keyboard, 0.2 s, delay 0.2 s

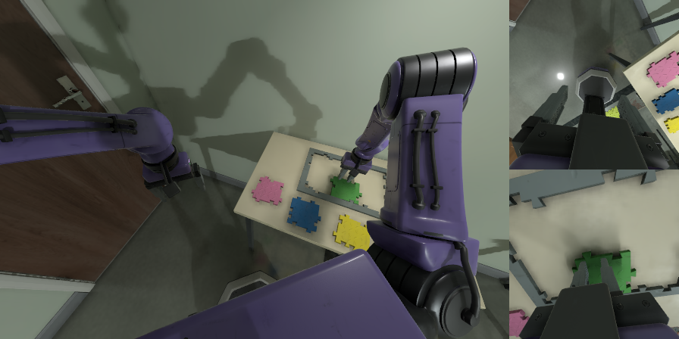R 392 604 423, 0 100 1, 92 1 -39, 26. L -200 412 243, 0 100 0, 95 0 31, 94. Base. Camera 639, 0 79 61, 100 0 0

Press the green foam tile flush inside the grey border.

R> f8 s1
